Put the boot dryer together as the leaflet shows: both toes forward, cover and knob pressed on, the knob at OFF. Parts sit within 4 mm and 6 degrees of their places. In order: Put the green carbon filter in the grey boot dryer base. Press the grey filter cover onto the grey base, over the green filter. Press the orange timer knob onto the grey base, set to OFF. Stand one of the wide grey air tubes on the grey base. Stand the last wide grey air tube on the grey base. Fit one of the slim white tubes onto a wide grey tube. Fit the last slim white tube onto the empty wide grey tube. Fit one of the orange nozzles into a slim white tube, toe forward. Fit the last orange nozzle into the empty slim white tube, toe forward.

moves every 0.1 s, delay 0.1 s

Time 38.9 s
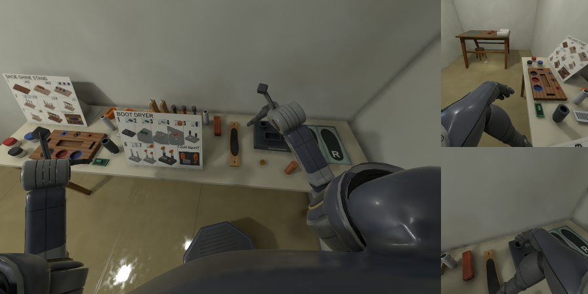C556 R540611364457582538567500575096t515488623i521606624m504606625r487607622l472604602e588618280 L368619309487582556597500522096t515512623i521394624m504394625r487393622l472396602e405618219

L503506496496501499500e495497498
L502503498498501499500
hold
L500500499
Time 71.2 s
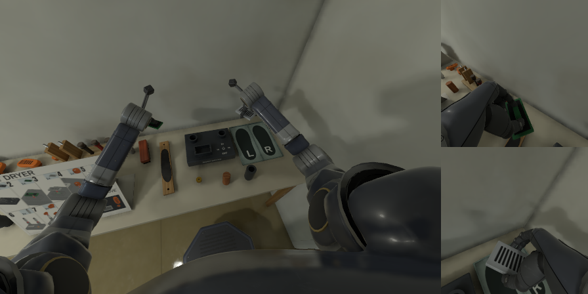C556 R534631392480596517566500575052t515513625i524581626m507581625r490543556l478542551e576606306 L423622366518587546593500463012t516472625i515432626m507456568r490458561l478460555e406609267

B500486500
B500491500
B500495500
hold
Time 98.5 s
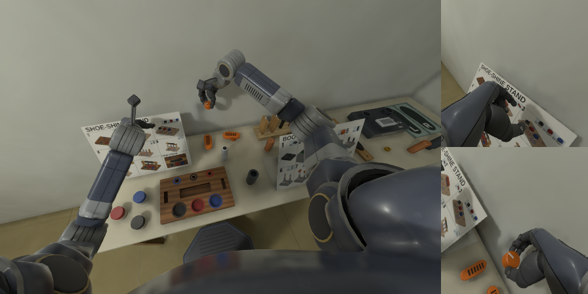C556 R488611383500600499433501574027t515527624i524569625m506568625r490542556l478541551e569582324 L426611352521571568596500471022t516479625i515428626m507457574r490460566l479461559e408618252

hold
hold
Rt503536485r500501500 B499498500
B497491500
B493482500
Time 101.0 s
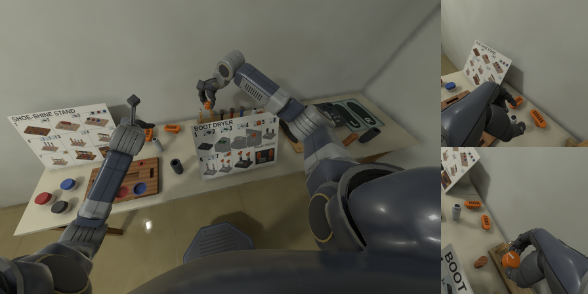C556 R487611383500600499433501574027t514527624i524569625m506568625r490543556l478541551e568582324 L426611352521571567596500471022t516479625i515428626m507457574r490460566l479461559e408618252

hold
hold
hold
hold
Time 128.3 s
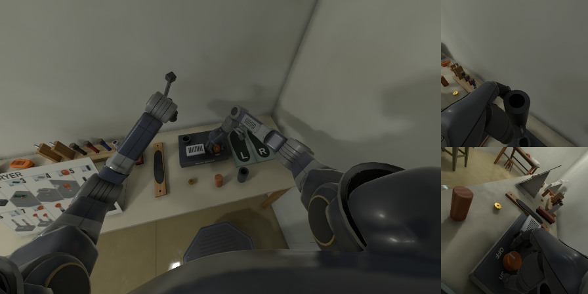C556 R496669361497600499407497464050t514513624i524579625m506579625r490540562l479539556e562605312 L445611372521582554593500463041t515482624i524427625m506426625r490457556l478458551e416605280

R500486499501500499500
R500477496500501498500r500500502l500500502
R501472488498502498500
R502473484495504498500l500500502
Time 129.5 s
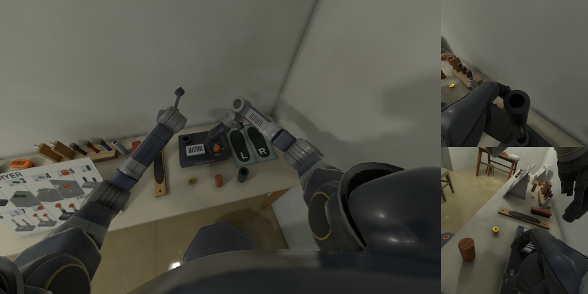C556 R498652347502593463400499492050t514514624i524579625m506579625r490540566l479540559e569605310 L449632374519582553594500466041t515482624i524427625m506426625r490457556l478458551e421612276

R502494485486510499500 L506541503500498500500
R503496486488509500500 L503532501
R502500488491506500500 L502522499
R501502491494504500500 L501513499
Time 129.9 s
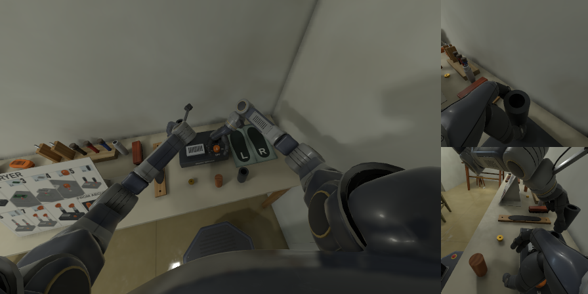C556 R499650341497584446400500506050t514514624i524579625m506579625r490540566l479540559e571608306 L451649376518583553595500468041t515482624i524427625m506426625r490457556l478458551e425615274

hold
R500500498
hold
R500500499
Lt503479495m500510497
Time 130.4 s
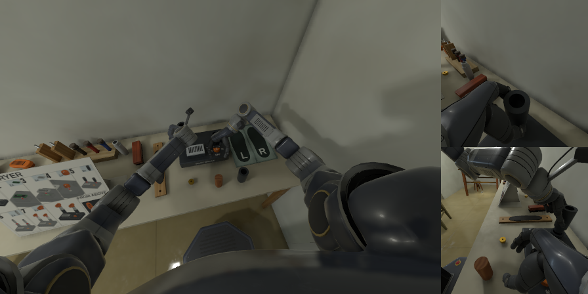C556 R499650339495582443400500509050t514514624i524579625m506579625r490540566l479540559e571609306 L452651376518583553595500468041t515482624i524427625m506426625r490457556l478458551e425615274

hold
R500500499 L500499498
hold
R500500499
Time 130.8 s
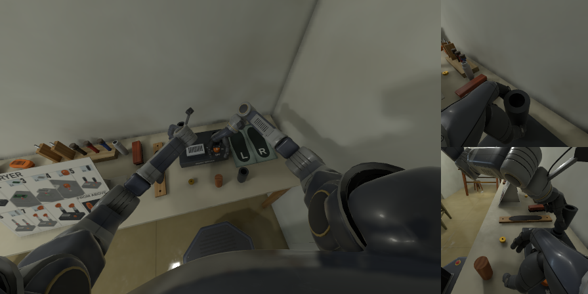C556 R499651339496582443400501509050t514514624i524579625m506579625r490540566l479540559e571609306 L452651376518583553595500468041t516482624i524427625m507426625r490457556l478458551e425615274

L500499499
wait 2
L500501499
L500503500499500501500
L499505500499499502500
L499504499
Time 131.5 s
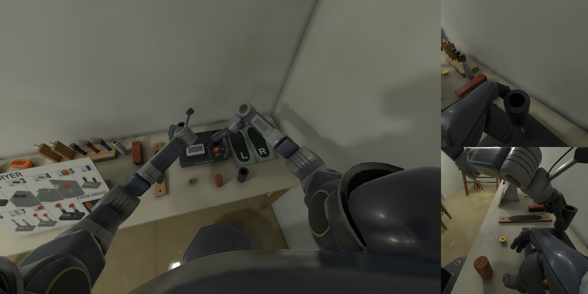C556 R499651339496582443400500509050t514514624i524579625m506579625r490540566l479540559e571609306 L452652376517583553595500468041t516482624i524427625m507426625r490457556l478458551e426615275

L500504499t501479496m499510498
L500505499
L500505498
L500505498
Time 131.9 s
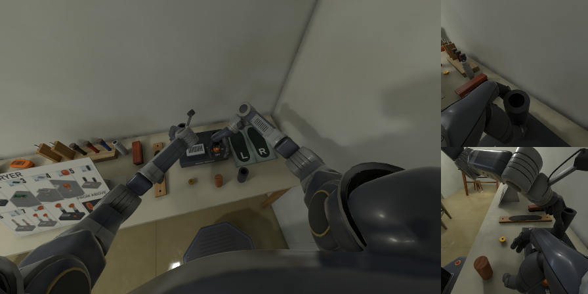C556 R499651339496582443400500509050t514514624i524579625m506579625r490540566l479540559e571609306 L451655376516583553595501469041t516482624i524427625m506426626r490457556l478458551e426615274

L500505499
L500505499
L500505499
L500504499
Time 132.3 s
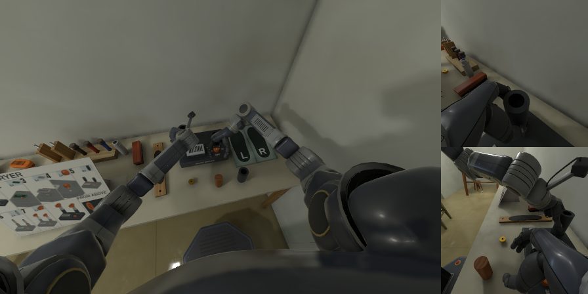C556 R499651339496582443400500509050t514514624i524579625m506579625r490540566l479540559e571609306 L452658376516583553595501469041t516482624i524427625m506426626r490457556l478458551e427616274

L500504499t500479495m500510497
L500504499
L499503499
hold
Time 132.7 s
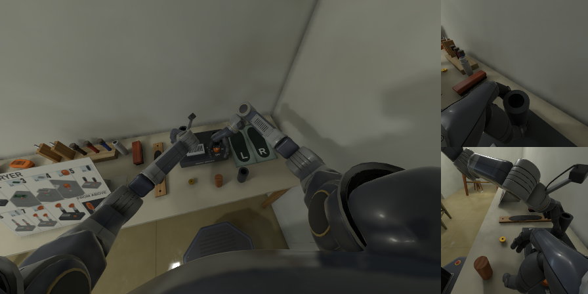C556 R499651339496582443400500509050t514514624i524579625m506579625r490540566l479540559e571609306 L452660376516583553595501469041t515482624i524427625m506426626r490457556l478458551e427616274

hold
Rt501493500i500508500m501507500 Lt500487498i499506499m500506499
Rt501491500i500510500m501509500 L500500499t500498500i500501500m500501500
Ri500508500 L500499498t500501500i500499500m500499500
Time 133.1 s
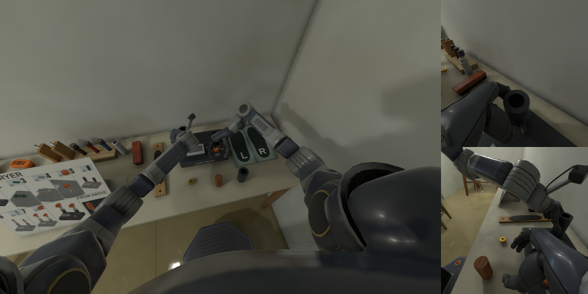C556 R499651339496582443400500509060t515509624i524585625m506585625r490540566l479540559e571609306 L451660376516583553595501469042t515483624i524426625m506425626r490457556l478458551e427616274

Lt500502500i500497500m500498500e497498502
L500498499t500503500i500496500m500496500
L499496499t500506500i500493500m500493500r500501501l500501501
L499489495t500509500i500491500m500491499r500501502
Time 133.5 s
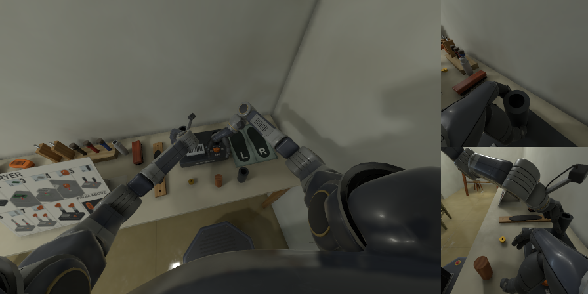C556 R499650339496582443400500509067t515505624i524588625m507588625r490540566l479540559e571609306 L451659376516583553595501469050t515486624i524422626m506421626r490457556l478458551e426615274

R502500498 L497481490t500506500r500501505l500502503
R512501498500503500500 L491473481t500503500r500501504l501502506
R525501499500506500500 L486467472m500499500r500501507l501501504
R538502499500510500500 L482466466501500499500r500501505e484509474
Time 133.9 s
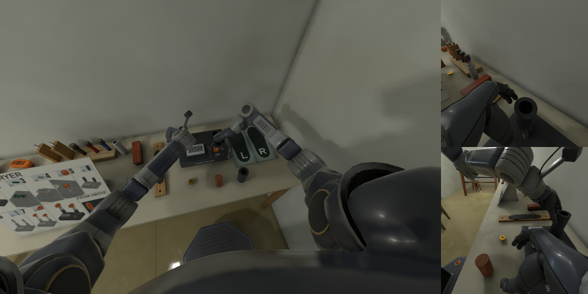C556 R504651339493582443401500513068t515505624i524588625m507588625r490540566l479540559e575611302 L448648368517583553595501469063t515492624i524415626m506414625r490459561l478460556e422618268

R547504499500514500500 L477466466r500501505l500500502e484507473
R549504498500517500500 L471465477r500500502e485502481
R548505497500517500500 L465464492500500500500e484495494
R543508490500516500500 L463466509l501500501e482487507
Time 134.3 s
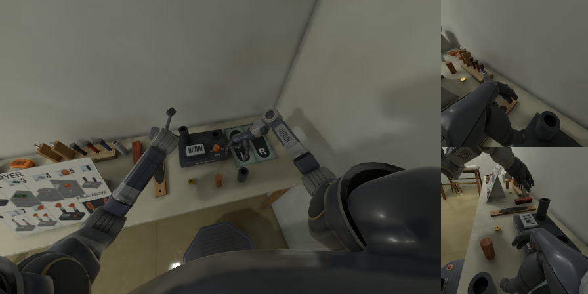C556 R524653340479582447407500537068t515505624i524588625m507588625r490540566l479540559e584617287 L435632359517583554595500469063t515492624i524415626m506414625r490460566l478460558e415619260

R536511482499515500500 L465470519501500499500e483483514
R518510478499510500500 L471477518
R500507479500506500500e493511472 L479483513l500501501
R495504487 L489490507
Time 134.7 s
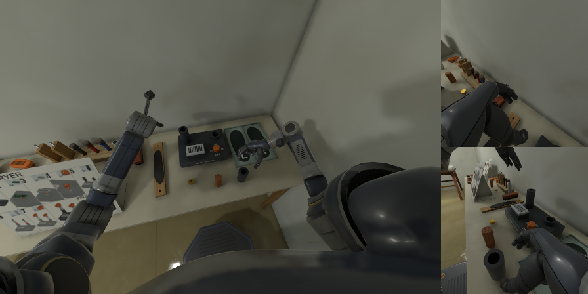C556 R533657331470582451415500552068t515505624i524588625m507588625r490540566l479540559e583623269 L423622366518582554595500469063t515492624i524415626m506414625r490460566l479461559e409613265

R498501495
hold
hold
hold
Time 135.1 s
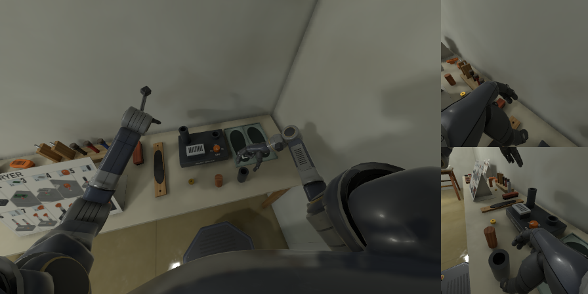C556 R533658330470582451415500552068t515505624i524588625m507588625r490540566l479540559e583624268 L422621367518582554595500469063t515492624i524415626m506414625r490460566l479461560e409612265

hold
L500500498
hold
L500500499
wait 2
R497508494t500504500i500497500m500497500
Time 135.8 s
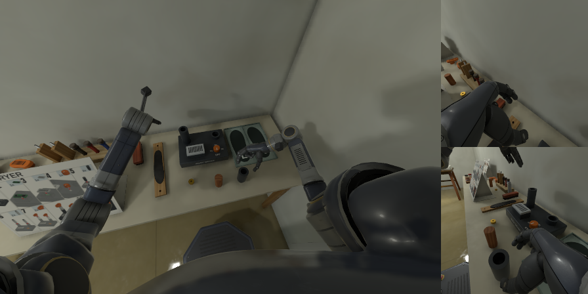C556 R533658330470582451415500552068t515505624i524588625m507588625r490540566l479540559e583624268 L422622367518582554595500469063t515492624i524415626m506414625r490460566l479461560e409612265

R495518489t500508500
R493525486t500503500
R493527486
R494523489
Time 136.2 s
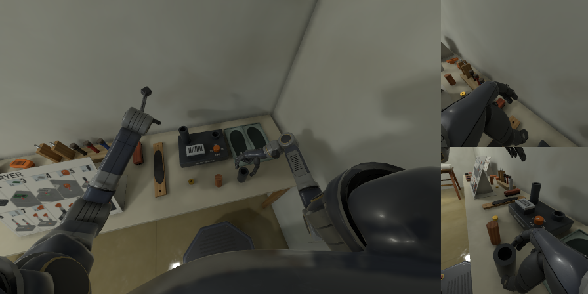C556 R530668325470582451415500552060t515510624i524585625m507586625r490540566l479540559e578627263 L422622367518582554595500469063t515492624i524415626m506414625r490460566l479461560e409612265

R496515493
R498508496
hold
hold
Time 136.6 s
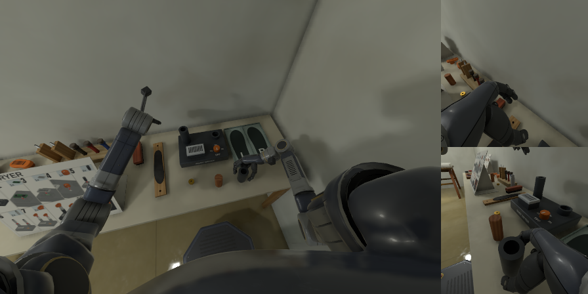C556 R529673324470582451415500552061t515509624i524585625m507585625r490540566l479540559e575628261 L422622367518582554595500469063t515492624i524415626m506414625r490460566l479461560e409612265

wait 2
Rt500505500i500495500m500496500
Rt500506500m500495500
Ri500495500
Rt500505500i500495500m500495500
Rt500504500i500495500m500495500
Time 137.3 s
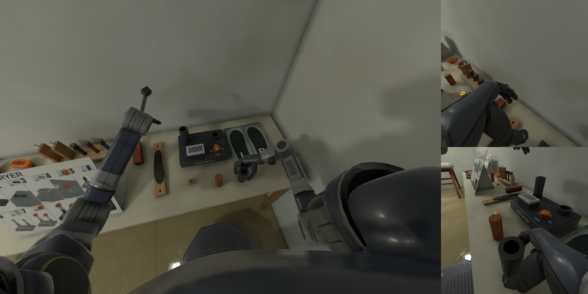C556 R529672324470582451415500552051t515514624i524580625m507581625r490540566l479540559e575628261 L422622367518582554595500469063t515492624i524415626m506414625r490460566l479461560e409612265

Ri500495500m500495500
Rt500503500i500495500m500495500
Rt500499500i500501500m500495500
Rt500502500i500499500m500499500
Rt500511499i500496499m499497499r500500498l500500499
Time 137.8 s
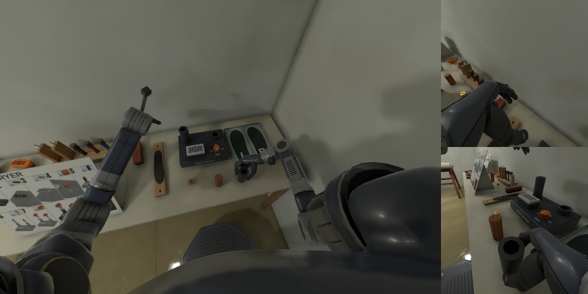C556 R529672324470582451415500552045t515515624i524576625m507575625r490540566l479540559e575628261 L422622367518582554595500469063t515492624i524415626m506414625r490460566l479461560e409612265

Rt501520497i499491499m499494498r500500497l500500497
Rt501521496i499491498m499492497
R500498499t501520496i499489498m500490497r500500497
R499491502r500500497l501501498
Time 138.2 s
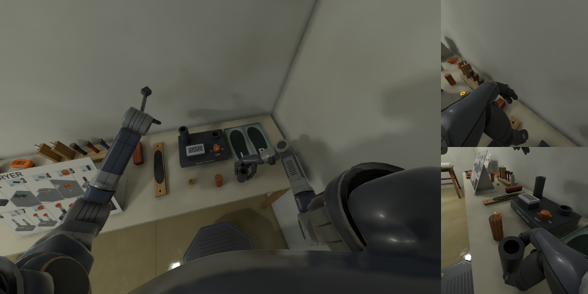C556 R529672324470582451415500552041t515518624i524575625m506575625r490540563l479540556e575628261 L422622367518582554595500469063t515492624i524415626m506414625r490460566l479461560e409612265

R496482506500501500500t501520496m500490498l501501498
R490476516500506500500r500500497l501501498
R485473526500511500500l500500498e509495516
R483475531500514500500r500501497l500500498
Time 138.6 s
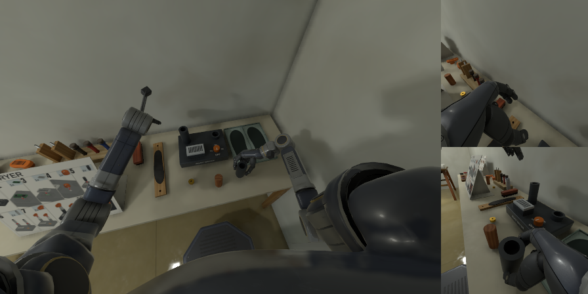C556 R525663331466582454420500559041t515518624i524574625m506575625r490540560l479541554e578627266 L422622367518582554595500469063t515492624i524415626m506414625r490460566l479461560e409612265

R484479531500517500500
R484481528501518500500r500501498l500501498
R485483526501518500500
R486485525500518500500
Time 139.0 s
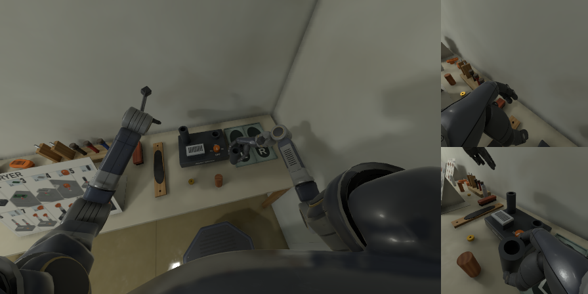C556 R517654345455582464438500578041t515518624i524574625m506574625r490541557l478541552e578626270 L422621367518582554595500469063t515492624i524415626m506414625r490460566l479461560e409612265

R486487525500518500500r500501499
R486488525501518500500
R486489525501517500500e498498509
R485491525501517500500r499501499e499497512
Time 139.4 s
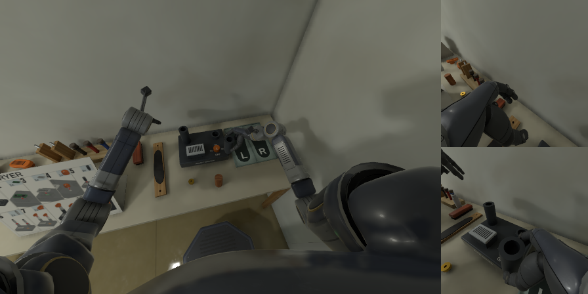C556 R511649357448582477460500592041t515518624i524574625m506574625r490542557l478541551e576626274 L422621367518582554595500469063t515492624i524415626m506414625r490460566l479461560e409612265

R485492526500518500500
R484493528500518500500
R483494530501518500500
R480496533501517501500
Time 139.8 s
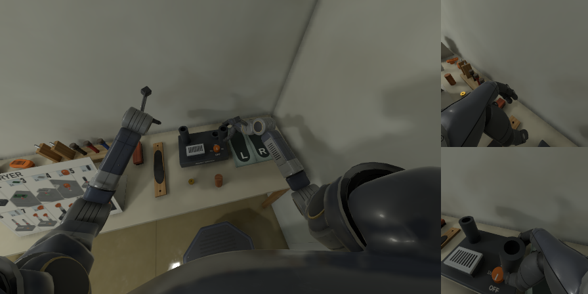C556 R503646370444582492486500599041t515518624i524574625m506574625r490542556l478542551e574624282 L422621367518582554595500469063t515492624i524415626m506414625r490460566l479461560e409612265

R480498535500516501500
R482503530500513500500
R486508523501508500500
R493512513500504500500e495495512
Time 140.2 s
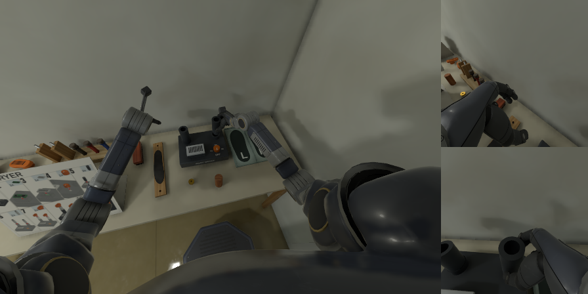C556 R495648384442582503504500600041t515518624i524574625m506574625r490542556l478542551e568621292 L422622367518582554595500469063t515492624i524415626m506414625r490460566l479461560e409612265

R499512504e499497505
R501507499
hold
hold
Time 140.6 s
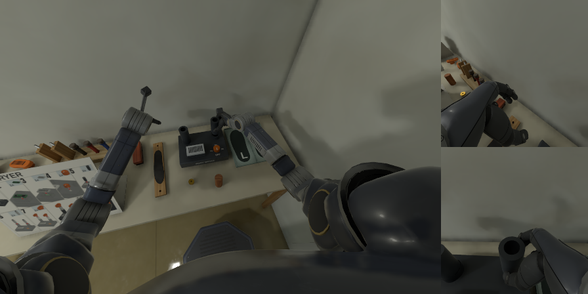C556 R494651385443582503506500600041t515518624i524574625m506574625r490542556l478542551e568620293 L422621367518582554595500469063t515492624i524415626m506414625r490460566l479461560e409612265

R500500499
hold
R500502499500500499500
R500504499500500498500
R500504499
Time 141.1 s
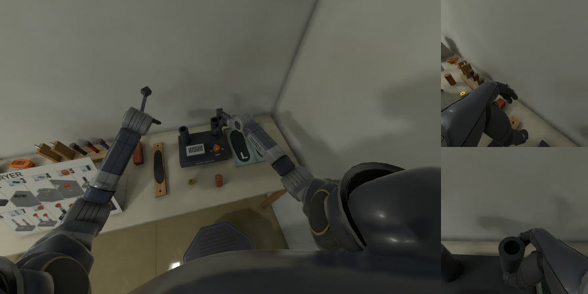C556 R494652385443582503506500600041t515518624i524574625m506574625r490542556l478542551e568620293 L422622367518582554595500469063t515492624i524415626m506414625r490460566l479461560e409612265

R500504499
R500505499
R500505499
R500505499
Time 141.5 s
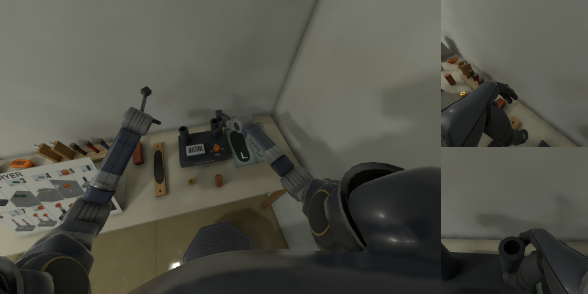C556 R494655386444583503506500600041t515518624i524574625m506574625r490542556l478542551e567620293 L422622367518582554595500469063t515492624i524415626m506414625r490460566l479461560e409612265

R500505499
R501504499
R501504499
R501505499
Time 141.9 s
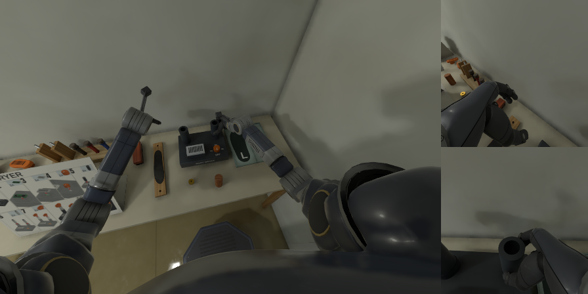C556 R494657386444583503506500600041t515518624i524574625m506574625r490542556l478542551e567621292 L422622367518582554595500469063t515492624i524415626m506414625r490460566l479461560e409612265

R500505499
R500504499
R500504499
R500503499
